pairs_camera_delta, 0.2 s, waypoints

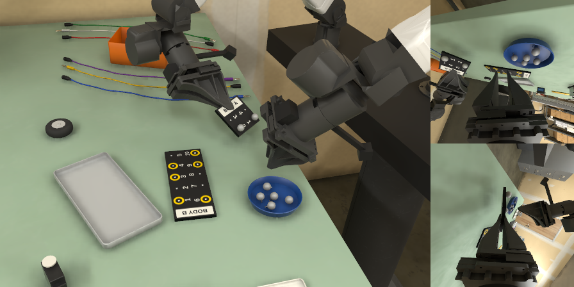R 26 -75 930, 46 85 -26, 41 -47 -78, 5. L 100 28 802, -69 43 59, 2 82 -57, 19. Camera 563, 3 -80 -60

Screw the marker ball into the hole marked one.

R: position x=-3 y=-26 z=-23 rotation rx=-1.4 ry=-1.3 rz=+1.7 grip=-5 | L: position x=+0 y=+41 z=-48 rotation rx=-17.5 ry=+1.6 rz=+14.7 grip=+1
